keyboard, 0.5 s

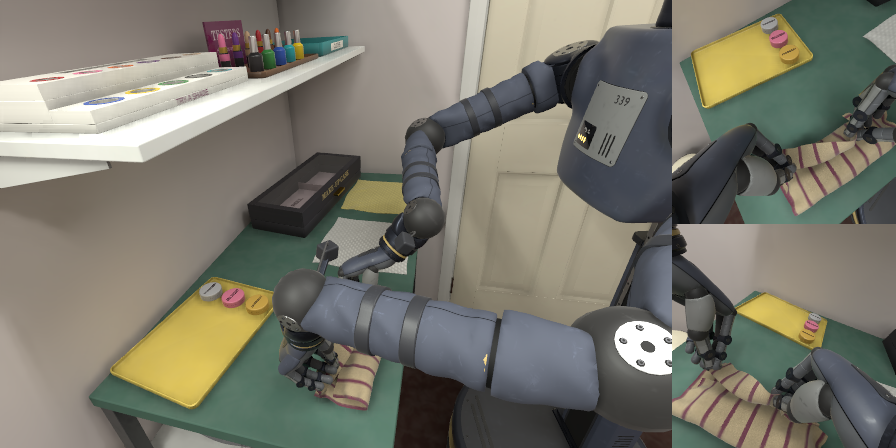R 7 491 511, -14 94 -32, -95 -3 30, 0, tips 15 42 125, 23 50 126, 4 47 126, -13 47 121, -27 49 110. L -35 495 400, 52 85 11, 81 -44 -39, 0, tips 15 -46 124, 23 -51 126, 5 -46 125, -13 -47 122, -28 -49 110. Base. Camera 1021, -3 50 87, 100 6 0

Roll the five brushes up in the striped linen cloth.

R> d8 f1 s2 k1 q4 l10 z11 thumb -2 -33 9 index 2 24 5 middle -1 24 3 ring 0 16 1 little -2 18 0 L> thumb -2 18 8 index 1 -12 5 middle -1 -8 3 ring 0 -3 0 little 1 -4 0
